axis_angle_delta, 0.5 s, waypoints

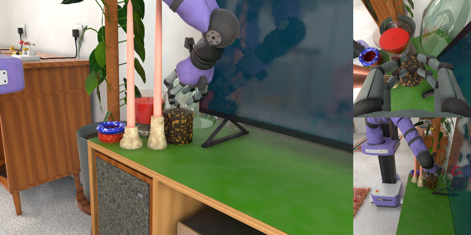R 365 500 124, -66 27 -70, 38 93 0, 21, tips 18 -18 147, 18 19 147, -18 19 147, -18 -19 146. Camera 929 -107 290, -67 70 -26, 72 69 3

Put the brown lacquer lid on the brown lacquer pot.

position: 7.0 -0.8 2.2; rotation: -0.01 0.00 -1.00 18.2; thumb: 0.0 0.0 0.0; index: 0.0 0.0 0.0; middle: 0.0 0.1 0.0; ring: 0.0 0.0 0.0
